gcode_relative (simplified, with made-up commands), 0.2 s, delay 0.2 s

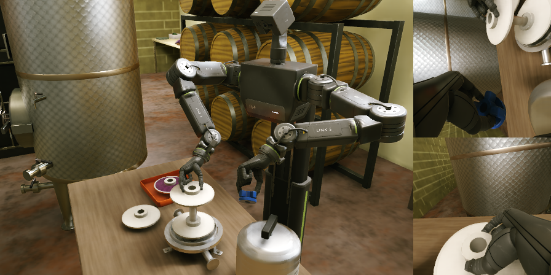R 573 32 227, 40 61 -68, 84 -54 1, 32, tips 13 9 105, 12 68 105, 5 38 53, -9 35 48, -18 34 43. L 569 264 303, 58 39 -71, -56 83 0, 14, tips 13 -19 104, 13 -54 105, 5 -38 53, -9 -36 47, -19 -35 43. Camera 1203 744 802, -65 -66 -38, -71 71 -1

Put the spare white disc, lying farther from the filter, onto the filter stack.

T1 G91 G1 X0.0 Y-0.1 Z-23.3 A0.0 B0.0 C0.0 S16.4
T2 G91 G1 X0.0 Y0.0 Z0.0 A0.0 B0.0 C0.0 S0.0
